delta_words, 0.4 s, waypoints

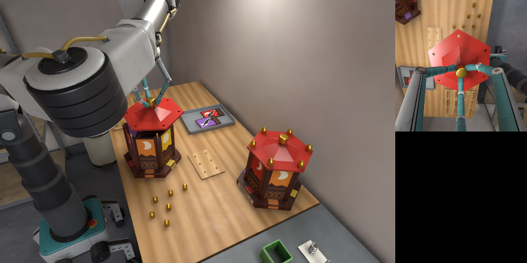R -142 381 625, 1 100 -1, -100 1 4, 23, tips 0 -17 198, 15 9 199, -17 9 199. Camera 674, 1 63 78, 100 -1 0

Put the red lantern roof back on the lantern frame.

R left 29 down 32 away 30 tipaway 0 close 15t500507498i488494496m511493496
